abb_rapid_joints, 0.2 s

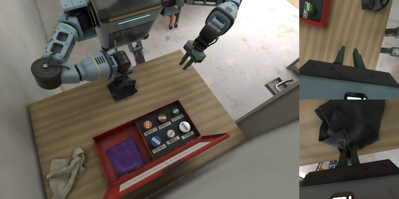R joints 121 39 -109 136 -87 75 94, 283 -141 863, -23 0 -97, 0 -100 -1, 11. L joints 130 56 -98 121 110 -67 -29, 429 161 988, -1 -42 -91, -100 0 1, 26. Torso joints 404. Base. Camera 838 -279 1690, -38 24 -89, 44 90 5
T_ROB_R: MoveAbsJ [120.9,39.2,-109.4,136.1,-86.6,74.5,94.0], vmax, fine, tool0;
T_ROB_R: g_MoveTo 11.5;
T_ROB_L: MoveAbsJ [130.3,56.2,-98.4,120.7,110.0,-66.6,-28.7], vmax, fine, tool0;
T_ROB_L: g_MoveTo 26.0;
Set_torso [404.0];
Set_base [0.0,0.0,0.0];

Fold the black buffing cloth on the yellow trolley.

T_ROB_R: MoveAbsJ [120.2,38.9,-110.1,136.5,-88.1,74.0,94.8], vmax, fine, tool0;
T_ROB_R: g_MoveTo 27.5;
T_ROB_L: MoveAbsJ [130.4,56.2,-98.4,120.8,110.1,-66.7,-28.6], vmax, fine, tool0;
Set_base [0.0,-0.1,0.0];
